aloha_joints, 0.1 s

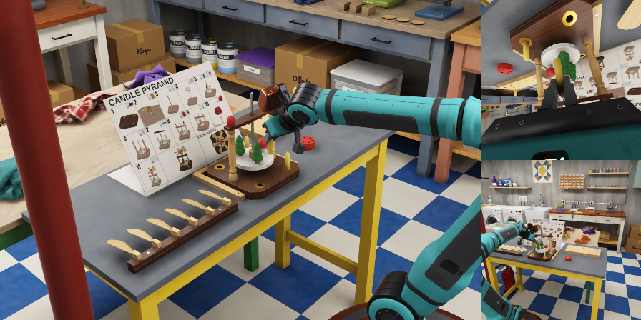R joints -11 -31 127 -26 45 37, 494 17 165, 69 -18 -70, 24 97 -1, 13. Base. Camera -463 1129 904, 61 -63 -48, -73 -68 -3
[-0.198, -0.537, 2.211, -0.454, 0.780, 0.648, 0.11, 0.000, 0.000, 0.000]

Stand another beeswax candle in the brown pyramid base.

[-0.284, -0.526, 2.241, -0.473, 0.743, 0.686, 0.00, 0.000, 0.000, 0.000]
